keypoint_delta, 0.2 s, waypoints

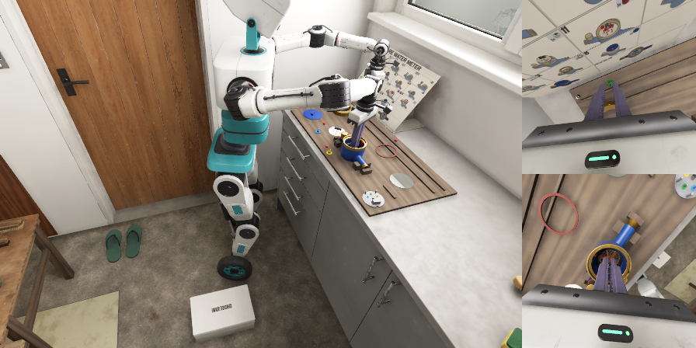R 398 734 998, 0 100 0, -74 0 -67, 4. L 546 733 1366, 0 100 0, 5 0 -100, 20. Base. Camera 1719, 1 67 74, 100 -2 0

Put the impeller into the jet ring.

R500503500496500497503500503 L500500500 B500500500
